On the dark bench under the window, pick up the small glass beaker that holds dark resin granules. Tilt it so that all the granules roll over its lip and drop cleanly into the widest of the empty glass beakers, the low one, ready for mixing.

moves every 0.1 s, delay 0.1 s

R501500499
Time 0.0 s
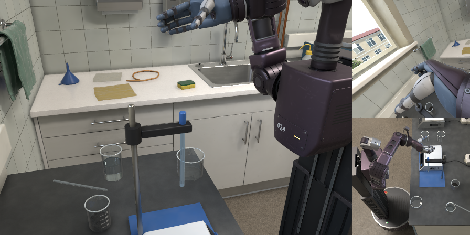C526 R501520404430532436432500573080t513490603i518589604m503590605r489590602l476588586e553497480

R498501500500499500500
R493504503501497500500
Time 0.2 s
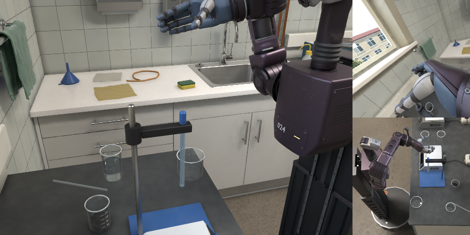C526 R501520405431532435432500573080t513490603i518589604m503590605r489590602l476588586e552498480

R485509508501494499500
R476515514502490498500
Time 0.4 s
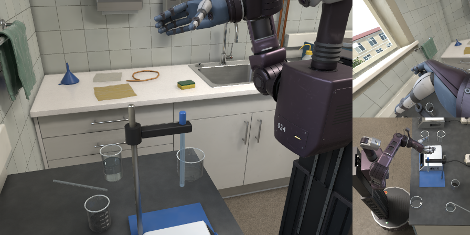C526 R499521405432533434430500571080t513490603i518589604m503590605r489590602l476588586e551498481

R467521518503486498500
R461527521503483498500e455538547
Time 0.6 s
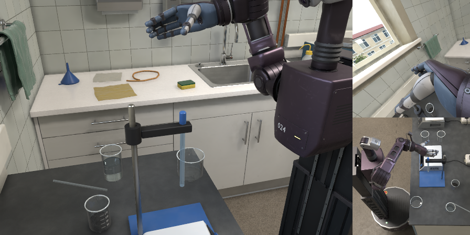C526 R492526410441536428422500563080t513490603i518589604m503590605r489590602l476588586e543503491

R459531521503482498500e448554550
R459532521503483498500e454561546
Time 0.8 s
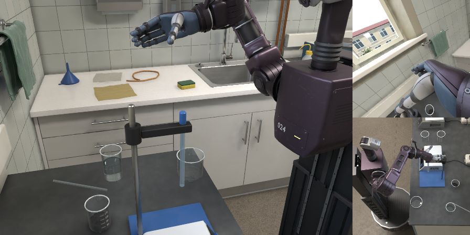C526 R483533414452538421415500552080t513490603i518589604m503590605r489590602l476588586e532514502

R461534519503484498500
R463535516503484498500
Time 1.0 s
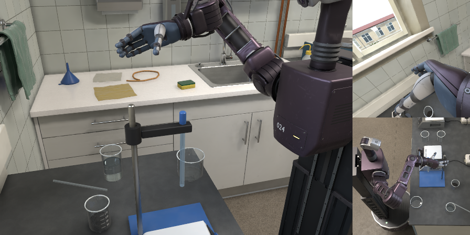C526 R477538418460540418410500544080t513490603i518589604m503590605r489590602l476588586e527521507

R466538514503484499500
R467540512503485499500
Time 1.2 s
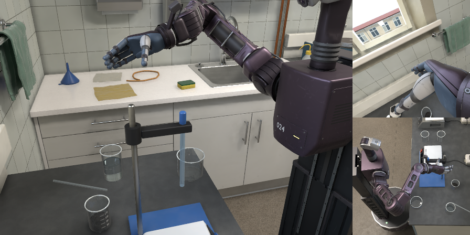C526 R467548421473543414405500530080t513490603i518589604m503590605r489590602l476588586e522535515

R468544510503486499500e490534512
R470546507503487499500e489530506
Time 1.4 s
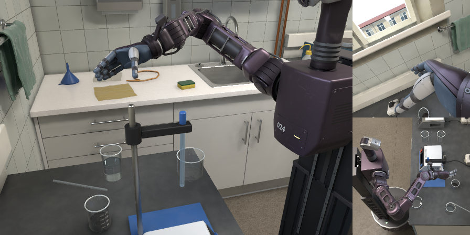C526 R461557424482545413402501520080t513490603i518589604m503590605r489590602l476588586e520542518

R473547504503489499500e488528501
R477548501503490500500
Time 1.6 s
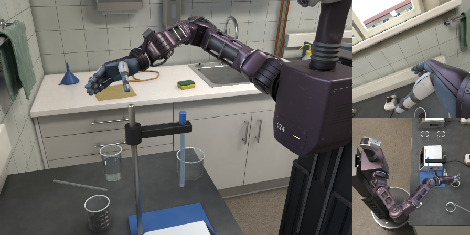C526 R456565425488546412401501514080t513490603i518589604m503590605r489590602l476588586e519545518

R481550498502491500500
R484551495502493500500
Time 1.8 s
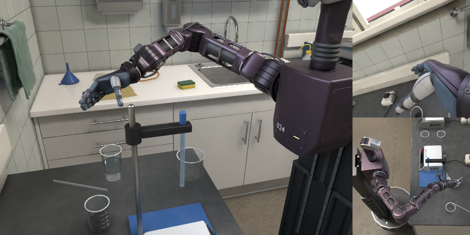C526 R451578425496548413400501505080t513490603i518589604m503590605r489590602l476588586e515551516

R488551492502495500500
R491552490502496500500
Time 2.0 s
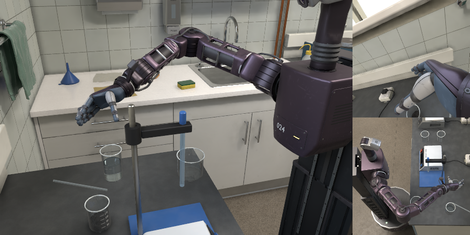C526 R448587424499549413400501502080t513490603i518589604m503590605r489590602l476588586e513553515

R495552487502497500500
R498552485502498501500
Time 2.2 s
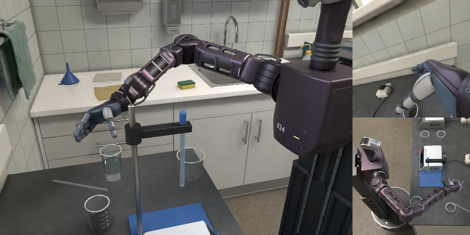C526 R446601421502551414400501498080t513490603i518589604m503590605r489590602l476588586e508563511

R501548484501500501500
R502542485501501501500
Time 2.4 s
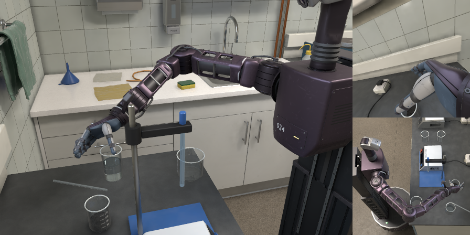C526 R446609419503552414400501497080t513490603i518589604m503590605r489590602l476588586e507567509

R503531488
R504520491500501500500
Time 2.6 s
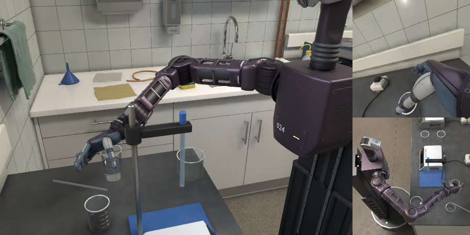C526 R446619415502552415400500498080t513490603i518589604m503590605r489590602l476588586e506579506

R503510496500501500500
R502504498
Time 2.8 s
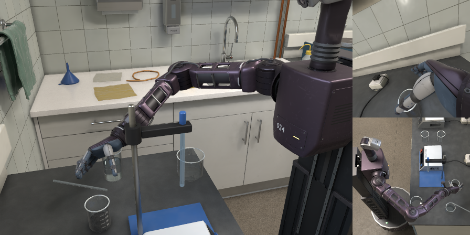C526 R447621414501552415400500498080t513490603i518589604m503590605r489590602l476588586e506582506

hold
hold
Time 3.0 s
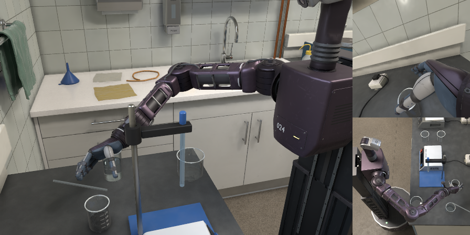C526 R447622414501552415400500499080t513490603i518589604m503590605r489590602l476588586e506583505

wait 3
R503498499
hold
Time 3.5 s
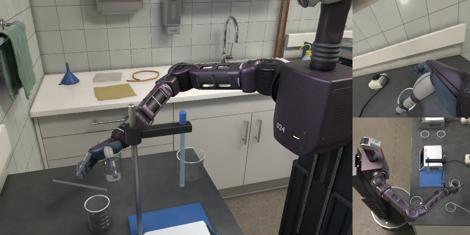C526 R447621414501552415400500499080t513490603i518589604m503590605r489590602l476588586e506583505

hold
R501499499
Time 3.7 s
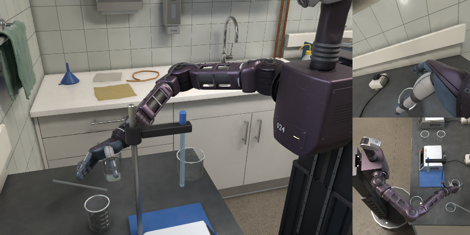C526 R447621414501552415400500499080t513490603i518589604m503590605r489590602l476588586e506583506

hold
R501500499
R500503498
R500508497e500512496
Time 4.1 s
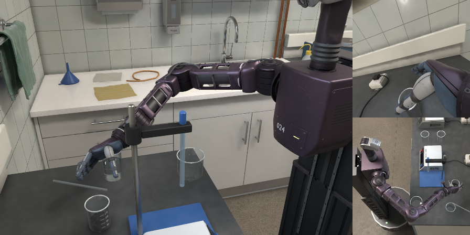C526 R447622414501552415400500499080t513490603i518589604m503590605r489590602l476588586e506583505

R500517494e502521495
R500526493e503530491
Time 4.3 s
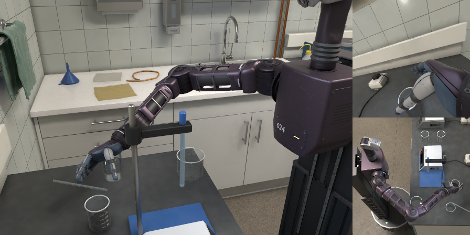C526 R447624413501552415400500498080t513490603i518589604m503590605r489590602l476588586e506584505

R501533490e505535488
R501536489e506536486
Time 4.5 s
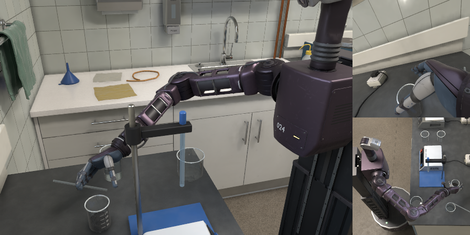C526 R446632411502552415400500498080t513490603i518589604m503590605r489590602l476588586e507594502

R502533488e506533484
R502528488e506527485
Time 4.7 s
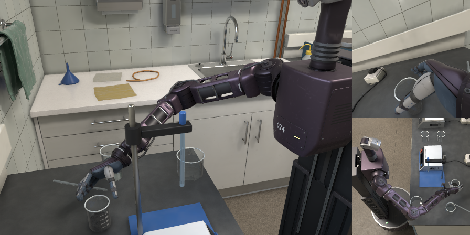C526 R446638409502552415400500498080t513490603i518589604m503590605r489590602l476588586e507598500

R502520489e505520487
R501514491e504515489
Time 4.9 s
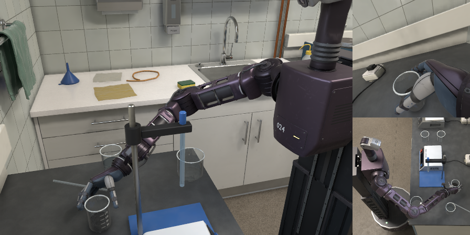C526 R447643407502552415400500498080t513490603i518589604m503590605r489590602l476588586e509604497

R501508492e503511492
R501504495e502507495
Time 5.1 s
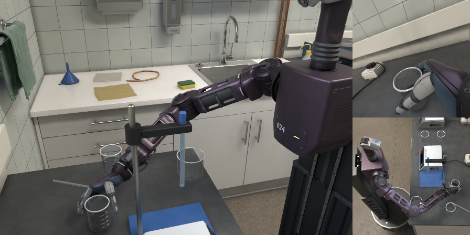C526 R446646405502552415400500498080t513490603i518589604m503590605r489590602l476588586e510608493

R501501497
hold
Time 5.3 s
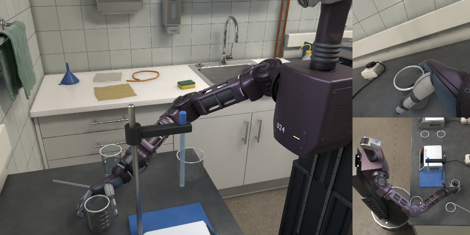C526 R446646404501552415400500498080t513490603i518589604m503590605r489590602l476588586e510609493

hold
Rt500501500i500499500m500499500r500499500l500499500
Rt500505501i500495501m500495500r500495500l500497502
Rt500504501i500494501
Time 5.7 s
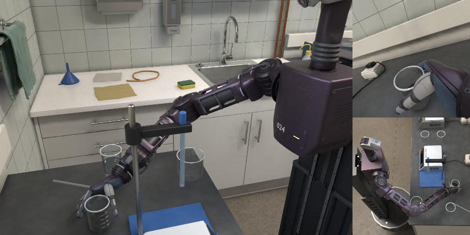C526 R446646404501552415400500499080t513490603i518589604m503589605r489590602l476587586e510609493

Rt500508501i500493501m500495500r500495500
Ri500494500m500495500r500495500l500498501
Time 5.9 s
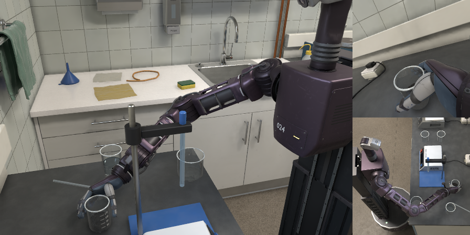C526 R446646404501552415400500499078t513494604i518583605m503585605r490585602l476585587e510609493

Rt500505500i500495500m500495500r500495500l500496502
Rt500504500i500496500m500495500r500495500
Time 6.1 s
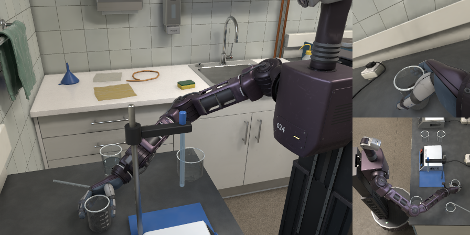C526 R446646404501552415400500499071t513498605i518580606m503583605r490583602l476585588e510609493

Rt500504500i500495500m500495500r500495500
Rt500505500m500495500r500495500l500497501
